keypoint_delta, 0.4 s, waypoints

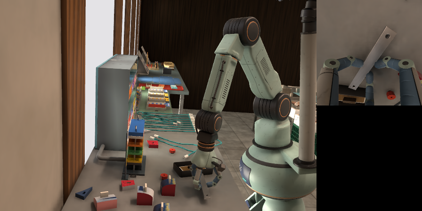R 197 554 1009, 1 100 0, -100 1 -1, 27, tips 0 -23 132, 18 11 132, -17 11 132. Base. Camera 577, 2 25 97, 100 -7 0

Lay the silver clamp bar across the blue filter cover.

R405399566491499498521500498t500505498i499495498m501495498 B500500500
